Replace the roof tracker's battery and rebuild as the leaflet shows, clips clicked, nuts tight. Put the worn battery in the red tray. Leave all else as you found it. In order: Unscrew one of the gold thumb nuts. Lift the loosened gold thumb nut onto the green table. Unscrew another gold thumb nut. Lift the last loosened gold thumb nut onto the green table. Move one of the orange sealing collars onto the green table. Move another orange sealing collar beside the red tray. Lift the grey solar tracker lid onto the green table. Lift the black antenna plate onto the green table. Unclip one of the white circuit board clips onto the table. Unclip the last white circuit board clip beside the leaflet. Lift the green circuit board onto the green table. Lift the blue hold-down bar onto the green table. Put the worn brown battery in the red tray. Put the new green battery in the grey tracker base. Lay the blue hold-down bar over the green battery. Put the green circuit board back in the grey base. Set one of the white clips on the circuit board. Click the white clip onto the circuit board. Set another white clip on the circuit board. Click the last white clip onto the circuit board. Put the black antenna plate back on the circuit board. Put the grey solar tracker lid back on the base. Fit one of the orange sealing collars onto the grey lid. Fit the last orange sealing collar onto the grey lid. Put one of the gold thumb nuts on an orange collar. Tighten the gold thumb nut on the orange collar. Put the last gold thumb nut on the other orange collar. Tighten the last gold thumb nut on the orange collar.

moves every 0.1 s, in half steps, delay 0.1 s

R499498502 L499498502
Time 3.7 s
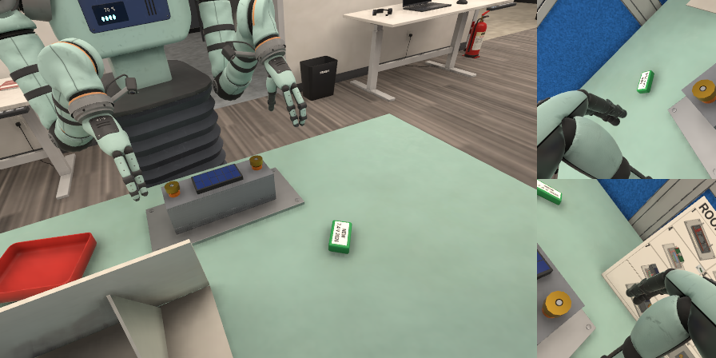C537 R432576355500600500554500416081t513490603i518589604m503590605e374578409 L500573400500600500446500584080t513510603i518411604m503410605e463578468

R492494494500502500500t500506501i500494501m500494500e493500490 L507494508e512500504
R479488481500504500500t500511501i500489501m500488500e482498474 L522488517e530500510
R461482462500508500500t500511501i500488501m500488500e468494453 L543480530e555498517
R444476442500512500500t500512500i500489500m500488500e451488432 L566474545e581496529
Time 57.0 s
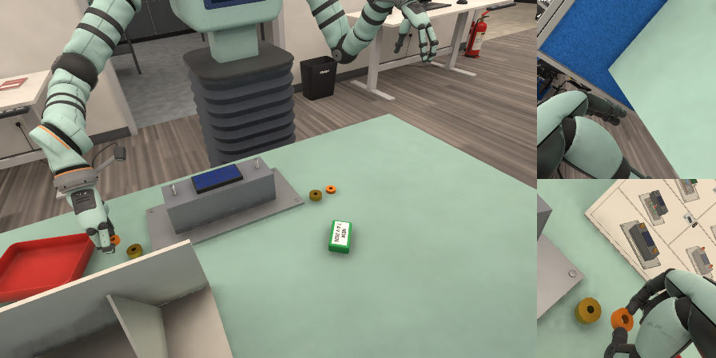C537 R416605341501600501540501408009t514525590i515554591m505538553e379550429 L583562447500600500461500592080t513510603i518411604m503410605e556572512

R491540495499500502500
R497526501
R501512503t501505498i501495498
Rt500503499i500497499
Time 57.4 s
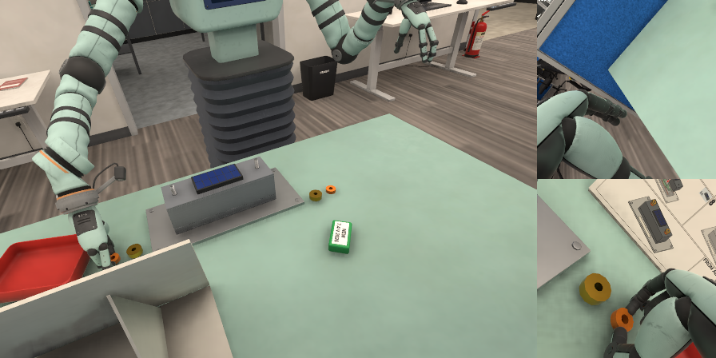C537 R414613339500600501540501408008t514525590i515554591m505538553e384551428 L583562447500600500461500592080t513510603i518411604m503410605e556572512

Rt500502499i500498499m500500502
hold
hold
Rt500501500i500499500m500500499
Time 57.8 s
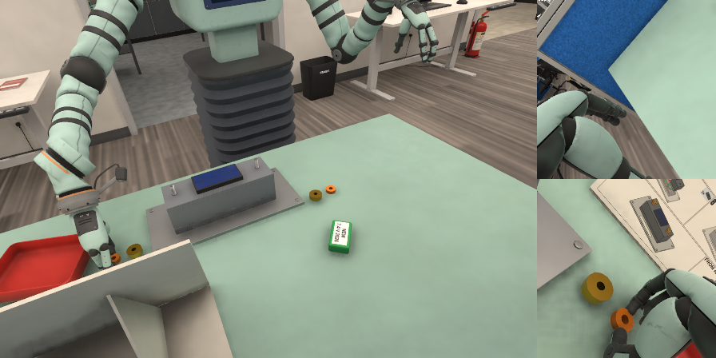C537 R414613339500600500540500408009t514525590i515554591m505538554e384552428 L583562447500600500461500592080t513510603i518411604m503410605e556572512

Rt500499500i500501500
hold
Rt500498500i500502500
Rt500498500i500503500
Rt499494500i499506500m500500501
Rt499494500i498508501m500499504
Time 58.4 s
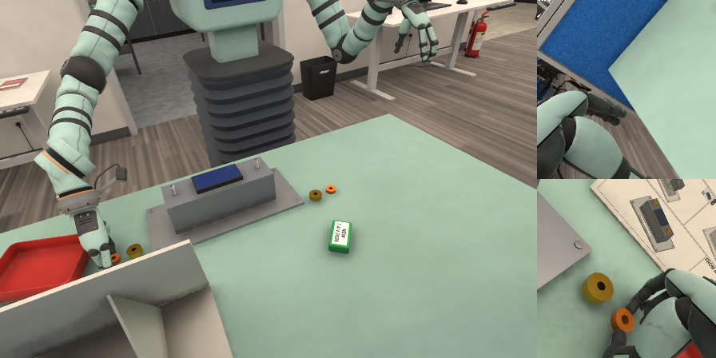C537 R414613339500600501540501408012t514522590i515556591m505538553e384552428 L583562447500600500461500592080t513510603i518411604m503410605e556572512

Ri499507501m500499506
Rt500498500i499505501m500499506
R499494502i499504501m500500505
R500480500
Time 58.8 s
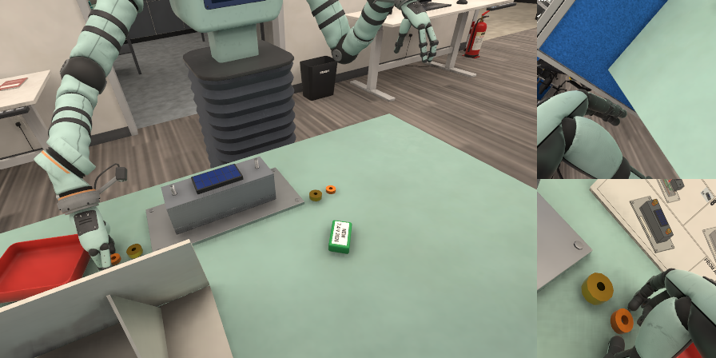C537 R414613339500600500540500408021t513517590i514563591m505536559e384552428 L583562447500600500461500592080t513510603i518411604m503410605e556572512

R502466501i500500501m500500502
R501464503i500497500
R499468502
R499480502
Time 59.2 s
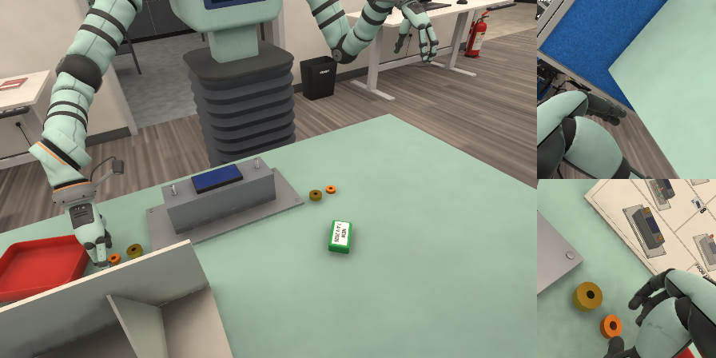C537 R414608339500600500540501408022t513516590i513565592m505536562e382550428 L583562447500600500461500592080t513510603i518411604m503410605e556572512

R501492503
R501496503
hold
hold
hold
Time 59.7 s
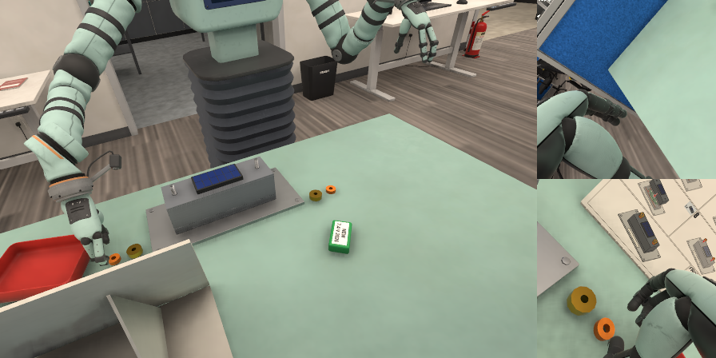C537 R414606339500600501540501408021t514516590i513563592m505536562e381550428 L583562447500600500461500592080t513510603i518411604m503410605e556572512

R501496503
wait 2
Rt500500501i500500501m500500501
Rt501496507i500506508m499501510
Rt501487513i501516513m499510528
R501496503t500478512i502521510m498535539
Rt500478505i504516504m499546531
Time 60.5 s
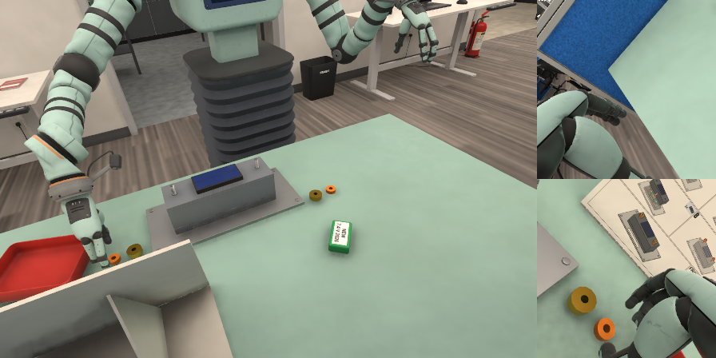C537 R414606339500600501540501408037t514508601i513575603m504540583e381550428 L583562447500600500461500592080t513510603i518411604m503410605e556572512

Rt498486500i502508500m499540514
Ri503504499m500524502
hold
Ri501502500
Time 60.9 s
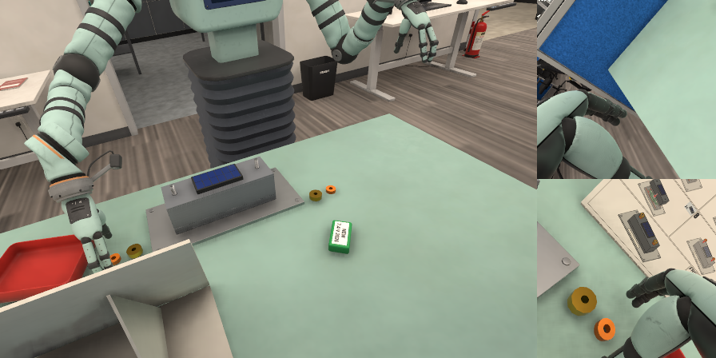C537 R414606339500600501540501408081t513490603i517588604m503587606e381550428 L583562447500600500461500592080t513510603i518411604m503410605e556572512

Rm500502500
hold
R501488503
R503472504
R513450509
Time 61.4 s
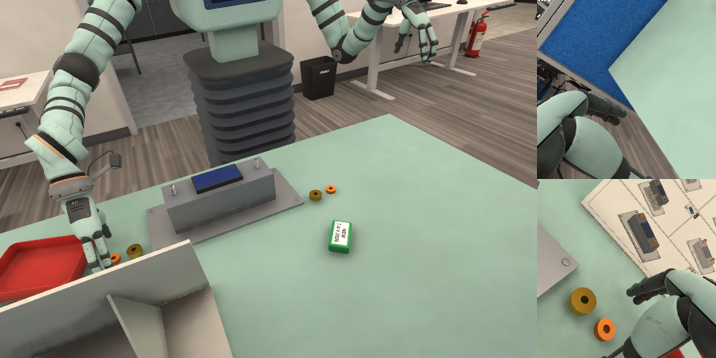C537 R414605339500600501540501408081t512490603i518589604m503590605e381549428 L583562447500600500461500592080t513510603i518411604m503410605e556572512

R530430520
R551428536
R570440548
R582456554
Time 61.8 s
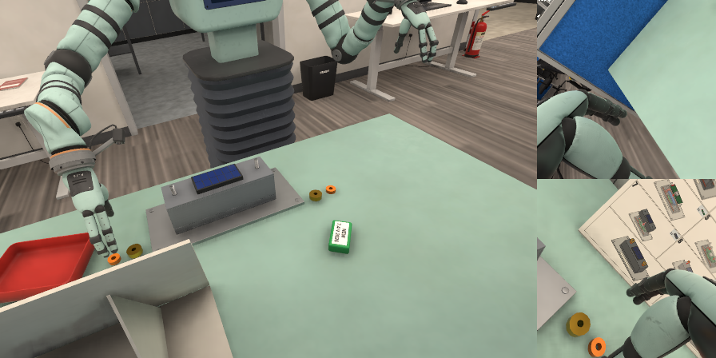C537 R421592344500600500539500408081t512490603i518589604m503590605e376547429 L583562447500600500461500592080t513510603i518411604m503410605e556572512

R587468557
R589476558e527522501
R591478559
R591480559
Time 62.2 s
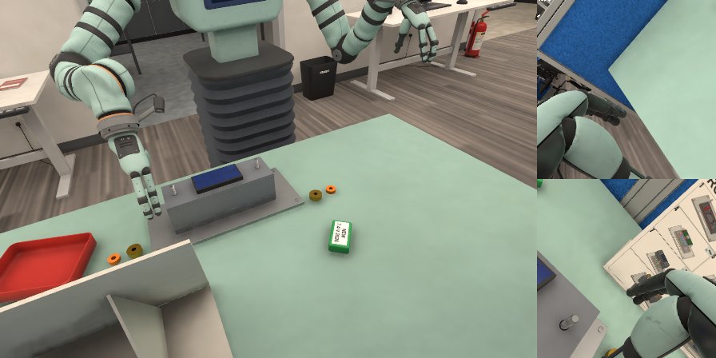C537 R439585356500600500539500408081t512490603i518589604m503590605e379550430 L583562447500600500461500592080t513510603i518411604m503410605e556572512

R588484560
R579500555
R564522542
R542538529
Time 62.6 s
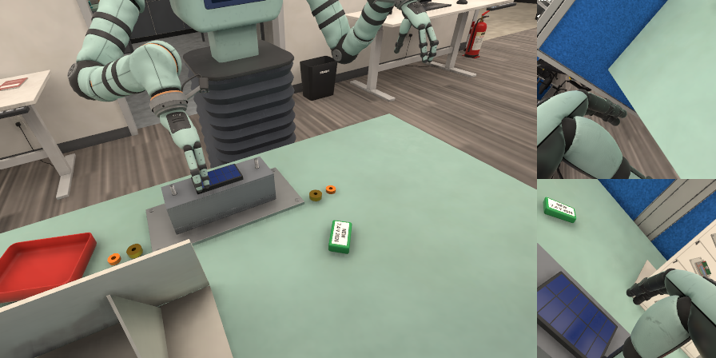C537 R458583368500600500539500408081t512490603i518589604m503590605e388555429 L583562447500600500461500592080t513510603i518411604m503410605e556572512

R518542514
R502536505
R496524503
R497512501
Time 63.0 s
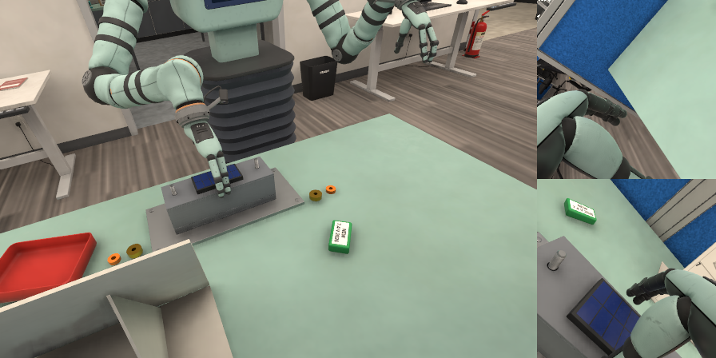C537 R464592372500600500540501408081t512490603i518589604m503590605e392559431 L583562447500600500461500592080t513510603i518411604m503410605e556572512

hold
hold
hold
Rt500505501i500492501m500494500
Rt500510501m500489500
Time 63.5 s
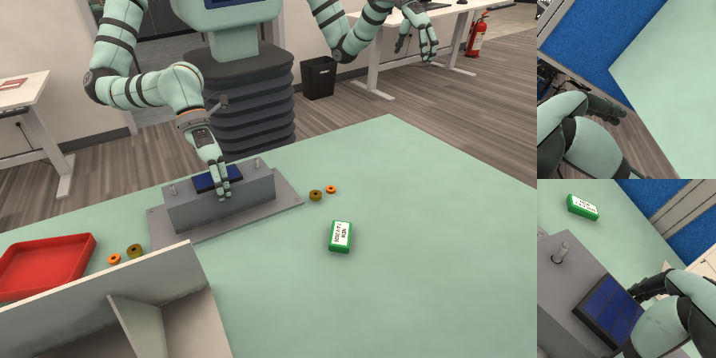C537 R464594372500600501540501408081t512490603i518589604m503590605e392559432 L583562447500600500461500592080t513510603i518411604m503410605e556572512

Rt500508501i500493501m500489500
Rt500504500i500499500m500496500
Rt500504501i500497501m500501500
Rt500511502i500493501m500498500
Rt500517502i500489501m500496500
Ri500489501m500494500
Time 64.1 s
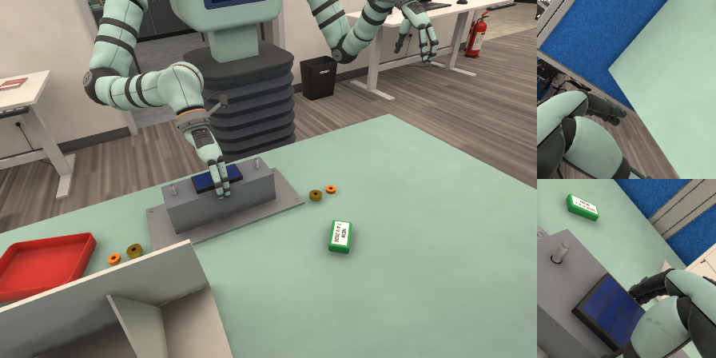C537 R464594372500600500540500408073t513497605i518581605m503582605e392559432 L583562447500600500461500592080t513510603i518411604m503410605e556572512

Rt501516501
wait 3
R499492502
R499484502
R499468502
R499452502
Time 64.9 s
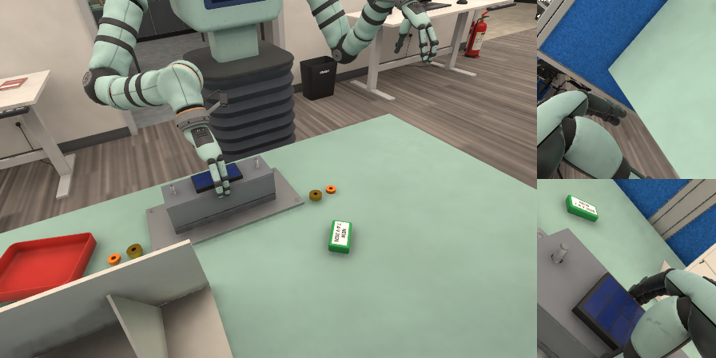C537 R464593372500600501540501408071t513498605i518581605m503582605e392559432 L583562447500600500461500592080t513510603i518411604m503410605e556572512

R501436503
R499426502
R499430502
R499440502
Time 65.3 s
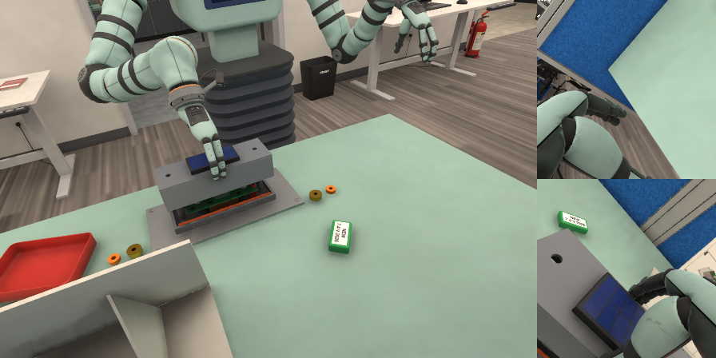C537 R464581372500600500540500408071t513498605i518581605m503582605e392556428 L583562447500600500461500592080t513510603i518411604m503410605e556572512

R506450505
R516454508
R533464515
R557476525
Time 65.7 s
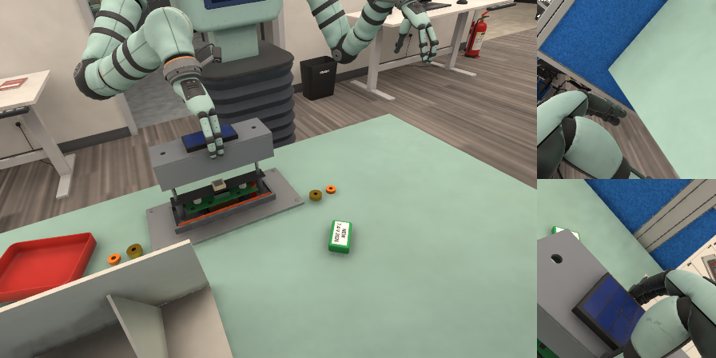C537 R465570372500600500540500408071t513498605i518581605m503582605e394553424 L583562447500600500461500592080t513510603i518411604m503410605e556572512

R576488535
R588498539
R591506541
R592510544
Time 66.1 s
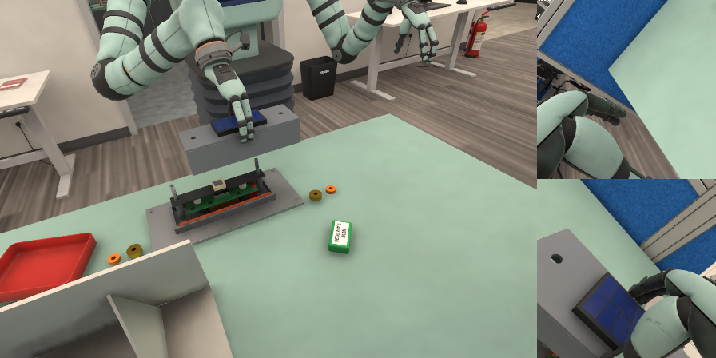C537 R481567379500600500540501408071t513498605i518581605m503582605e407553421 L583562447500600500461500592080t513510603i518411604m503410605e556572512

R592510544
R590510543
R589510542
R591514541e575488508
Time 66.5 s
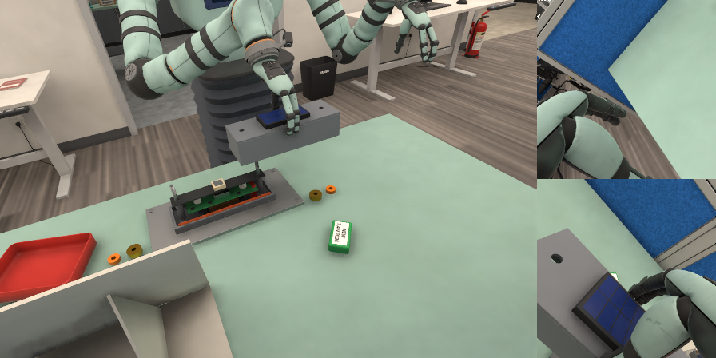C537 R502571388499600501539501408071t513498605i518581605m503582605e425555423 L583562447500600500461500592080t513510603i518411604m503410605e556572513

R588524539e563474497
R578540536e554476501
R563558531t499515501i499489501e545492512
R544574523e533504519
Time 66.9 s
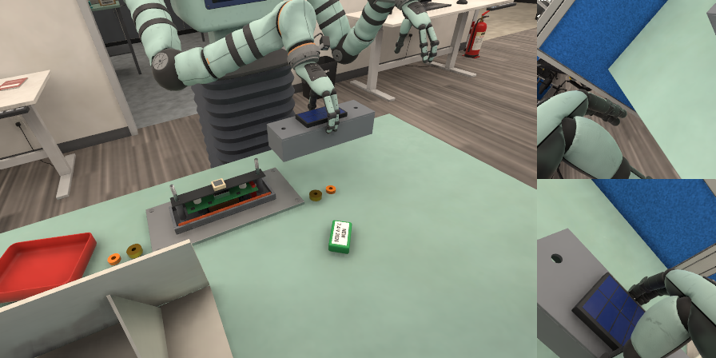C537 R522577397499600500539501408071t513498605i518581605m503582605e440551424 L583562448500600500461500592080t513510603i518411604m503410605e556572513

R527578514e518508516
R511570508
R501556503
R496538500
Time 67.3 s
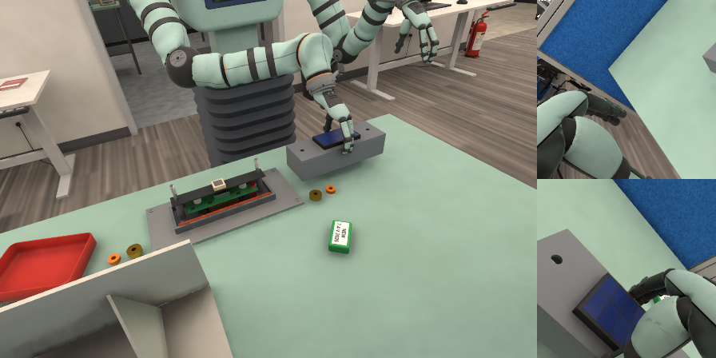C537 R530594400499600500539501408071t512498605i517581605m503582605e445552428 L583562448500600500461500592080t513510603i518411604m503410605e556572512

R496520500
R496506500
hold
hold
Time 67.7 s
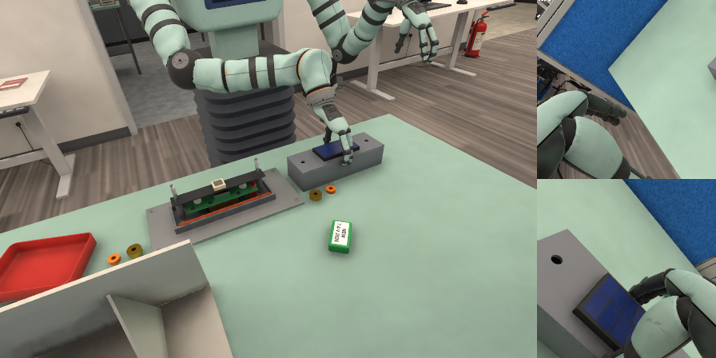C537 R530600400500600500540500408071t512498605i517581605m503582605e445553429 L583562448500600500461500592080t513510603i518411604m503410605e556572512

R497498501t501508501i500495501m500497500
Rt500501500i500500501m500500501
Rt500499500i500501500m500501500
Rt500499500i500501500m500502500
Rt500498501i500501500m500502500
Rt500498500i500502500m500503500
Rt500495499i500505499m500505500
Rt501496499
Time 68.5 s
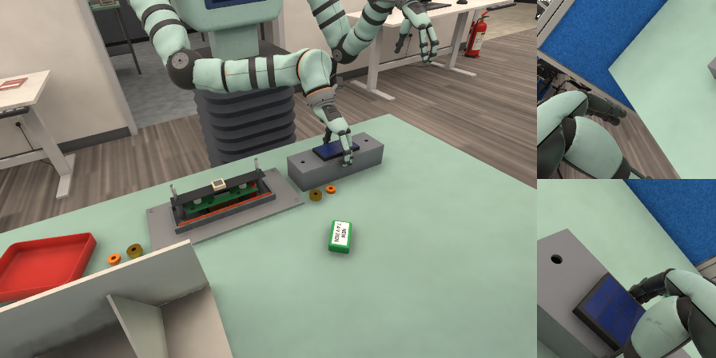C537 R530600400500600500540501408080t512493604i518585605m503586606e445553429 L583562448500600500461500592080t513510603i518411604m503410605e556572512

hold
hold
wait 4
R497488501
R497472501
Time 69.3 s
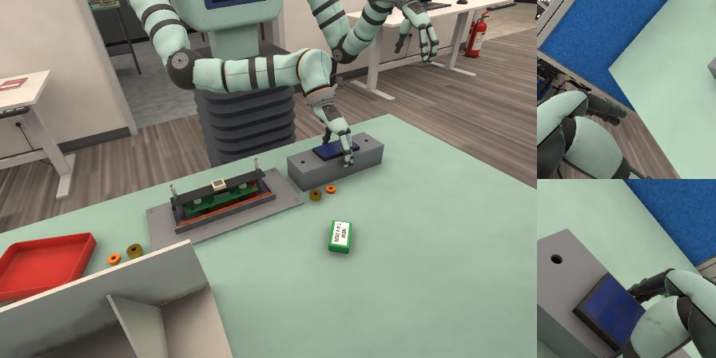C537 R530600400500600500540501408081t513490603i518589604m503589606e445553429 L583562448500600500461500592080t513510603i518411604m503410605e556572512

R497462501
R496466503
R497476501
R499488502
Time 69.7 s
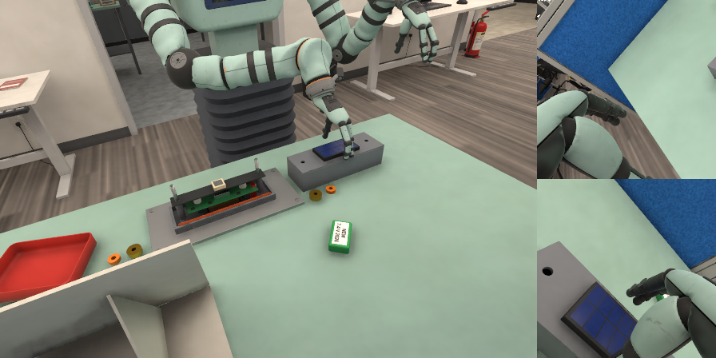C537 R529594400500600500540500408081t513490603i518589604m503589606e445553429 L583562448500600500461500592080t513510603i518411604m503410605e556572512

hold
hold
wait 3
R496498500
hold
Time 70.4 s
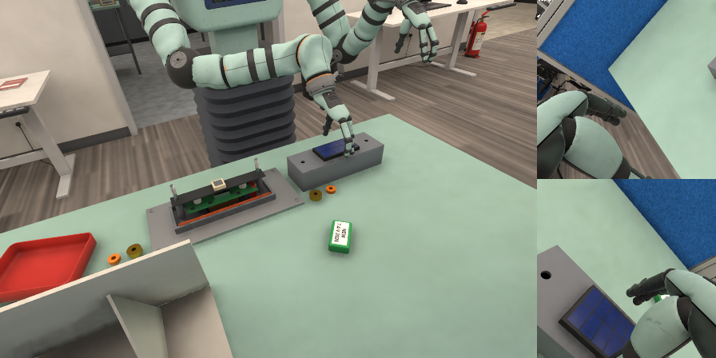C537 R530593400500600500540501408081t513490603i518589604m503589606e445552428 L583562448500600500461500592080t513510603i518411604m503410605e556572512

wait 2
Rm500499500
Ri499500500m500485499
Ri497500500m500462488
Ri496500500m501453467
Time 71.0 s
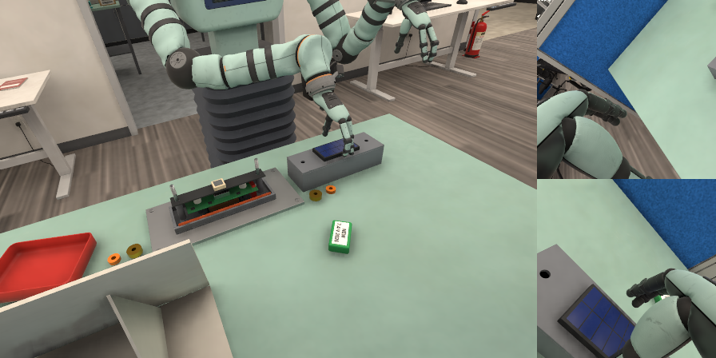C537 R529593400500600500540501408081t513490603i517589604m503579605e445552428 L583562448500600500461500592080t513510603i518411604m503410605e556572512

Rm502466461
Ri498500500m502486470
Rt500499500m501497487
Rm500499496
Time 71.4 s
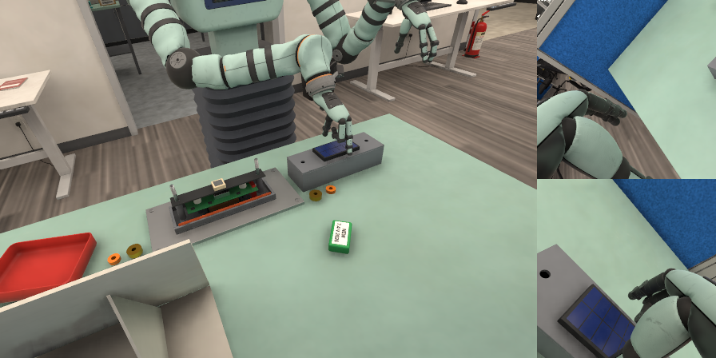C537 R529593400500600500540501408060t513490603i513588604m505537565e445552428 L583562448500600500461500592080t513510603i518411604m503410605e556572512

hold
R493490501t500509500i500495501m500500499
R489476499t500512497i500490498
R472468490t500512494i500488494e477496483
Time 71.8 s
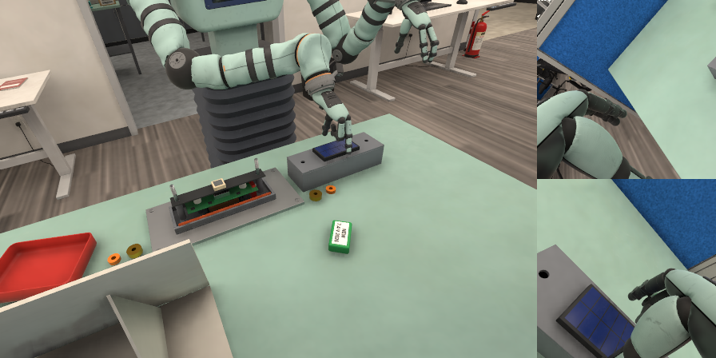C537 R529592400500600501540501408054t513494604i513585605m505537563e445552428 L583562448500600500461500592080t513510603i518411604m503410605e556572512

R442464477t500511488i500488487
R422470468t500512490i500490489
R411482463t500511493i500490493
R405490462t500501499i500500501e417502481
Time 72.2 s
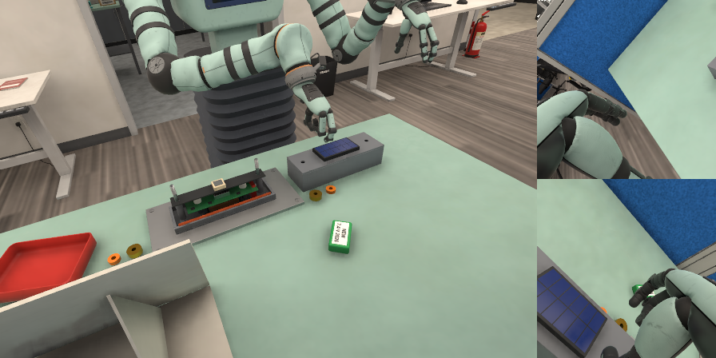C537 R516586394500600500540500408030t513510593i513568593m505537562e435553424 L583562448500600500461500592080t513510603i518411604m503410605e556572512

R403494461t500502499i500501499e414496484
R405496462t500502499i500499499e413494489
R405496462t500504498i500494497
R406496460t500502499i500498499
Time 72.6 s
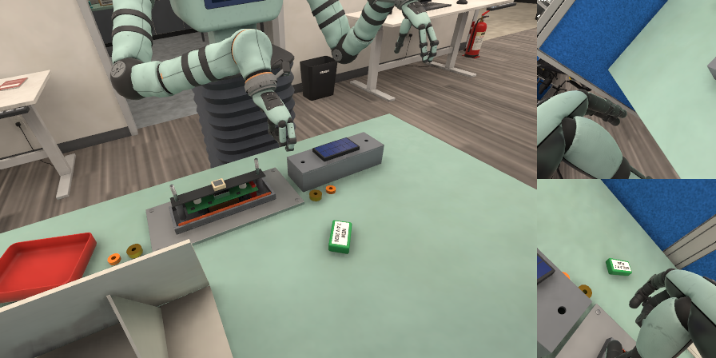C537 R495585386500600500540500408026t513513591i513566591m505537562e415553421 L583562448500600500461500592080t513510603i518411604m503410605e556572513

R405496462i500499500
R407500462t500503500i500498500m500500499
R409506463t500498500i500500501m500499500
R420518467t500501500i500497500m500500499
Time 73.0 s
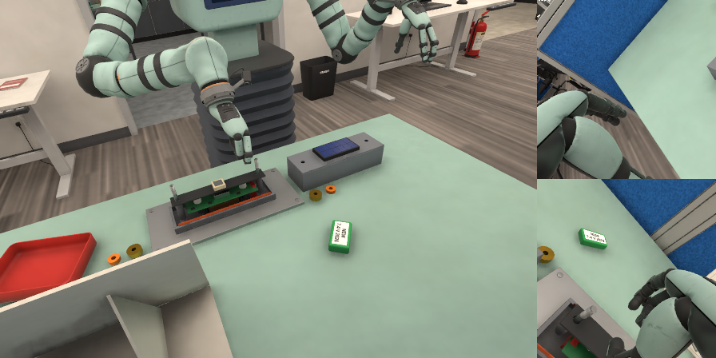C537 R475585376500600500540500408022t513516590i514563591m505537562e397550421 L583562447500600500461500592080t513510603i518411604m503410605e556572512

R437534474t501499500i500501500m500500501
R461542484
R484542496i500501500
R497532501
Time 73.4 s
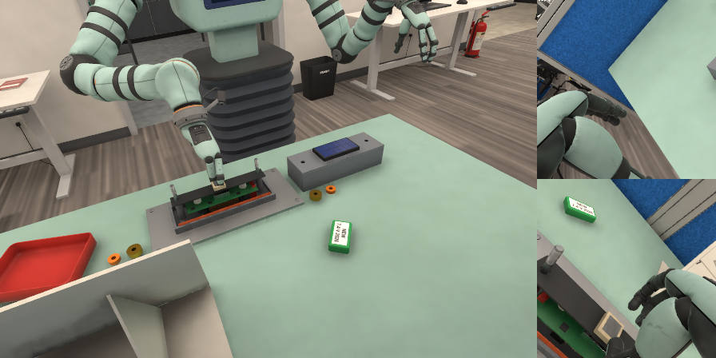C537 R463593371500600501540501408023t514515590i514564591m505537563e387549425 L583562447500600500461500592080t513510603i518411604m503410605e556572512

R501520503
R501510503
hold
hold
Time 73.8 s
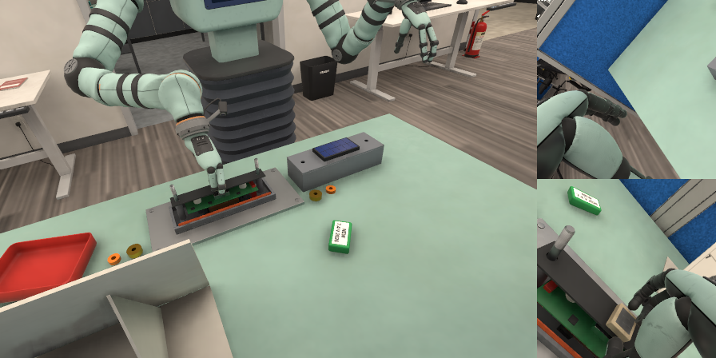C537 R463598371500600501540501408023t514515590i514564591m505537563e387551426 L583562447500600500461500592080t513510603i518411604m503410605e556572512

hold
hold
hold
R501496503
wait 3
Rt500505500i500495500
Rt500511500i501489500
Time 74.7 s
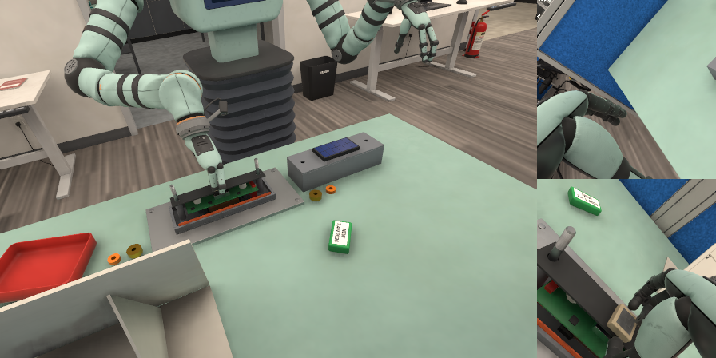C537 R463598371500600500540501408023t514515590i514564591m505537563e387552426 L583562447500600500461500592080t513510603i518411604m503410605e556572512

hold
Rt501508500i501495500
Rt500498499i500499499
R500498500t500500498i501495497m500500498
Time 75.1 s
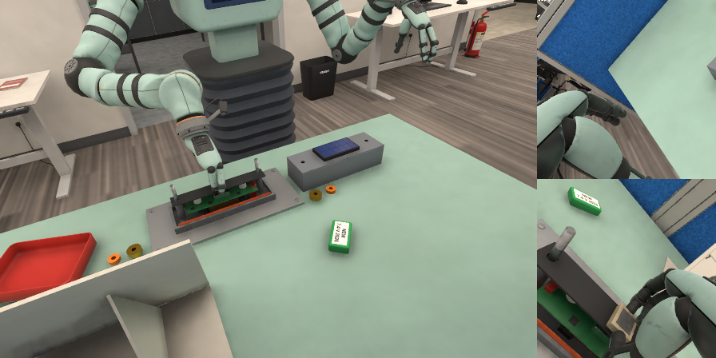C537 R463598371500600500540500408011t514522591i514556592m505537563e387552426 L583562447500600500461500592080t513510603i518411604m503410605e556572512

Rt500504497i501491496m500500497
Rt501507497
R501492503t501509497i502490497m500500497
R500484504t501509497i502489496
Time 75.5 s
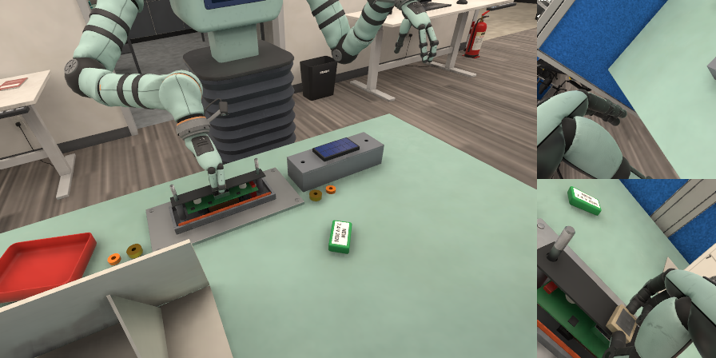C537 R463598371500600501540501408012t514522590i515555591m505537560e387552426 L583562447500600500461500592080t513510603i518411604m503410605e556572512

R499470502m500500497
R499454502
R499446502e492476485
R499448502m500500497
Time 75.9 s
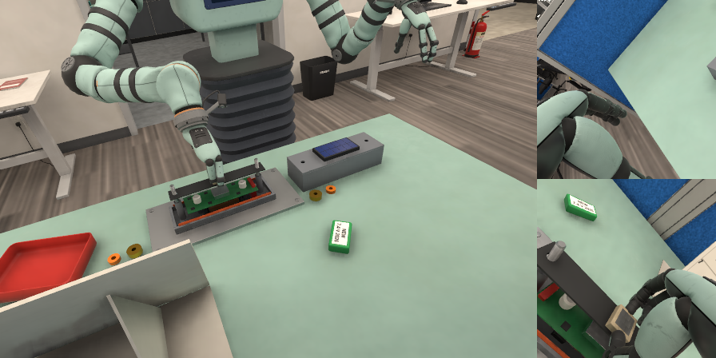C537 R463592371500600500540500408012t514522591i515555592m505537557e387550425 L583562447500600500461500592080t513510603i518411604m503410605e556572512

R494454503
R482462504
R463474506m500501498
R439494509
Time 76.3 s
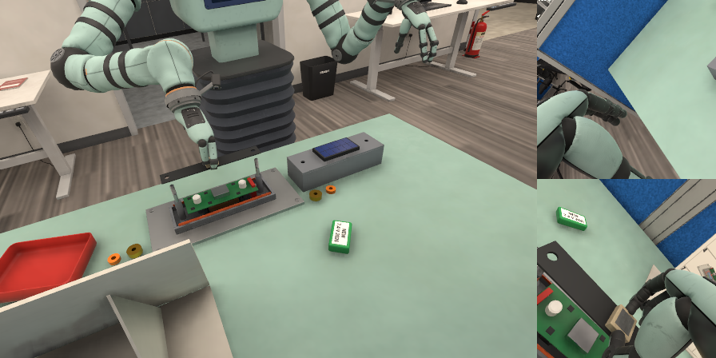C537 R462582371500600500540500408012t515522591i515555592m505537554e384545423 L583562447500600500461500592080t513510603i518411604m503410605e556572512

R422514511
R412528513
R409534511
R409536511
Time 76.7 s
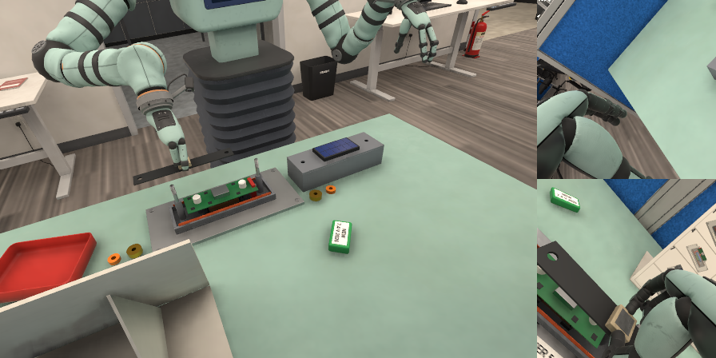C537 R445585373500600500540500408012t515522591i515555592m505538553e370541430 L583562447500600500461500592080t513510603i518411604m503410605e556572513

R409538511
R410540512
R415546512
R422552511
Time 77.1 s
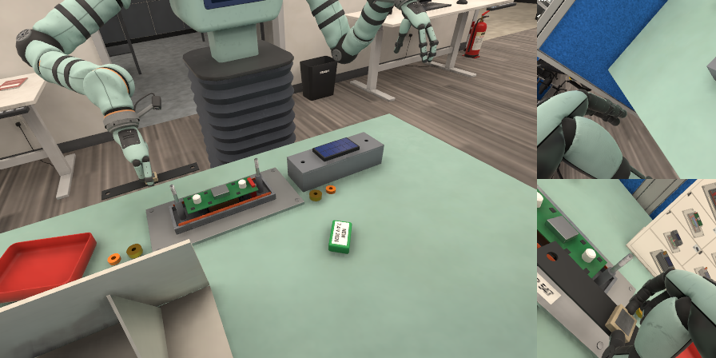C537 R425594375500600500540500408012t515522591i515555592m505538553e357536441 L583562447500600500461500592080t513510603i518411604m503410605e556572512

R439554509
R459556505
R479550505
R494534503
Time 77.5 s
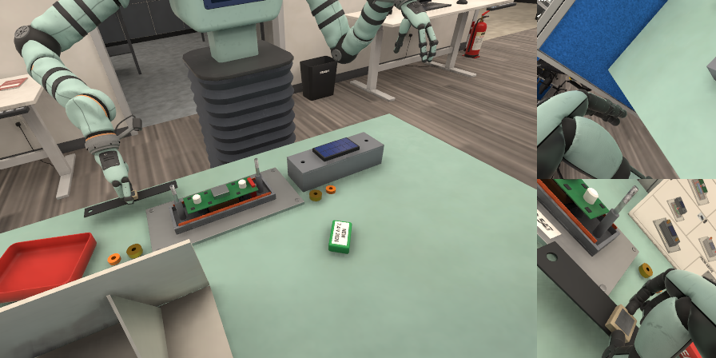C537 R411607376500600501540500408012t515522591i515554592m505538553e354536447 L583562447500600500461500592080t513510603i518411604m503410605e556572512

R498518504499500502500
hold
R501498503
hold
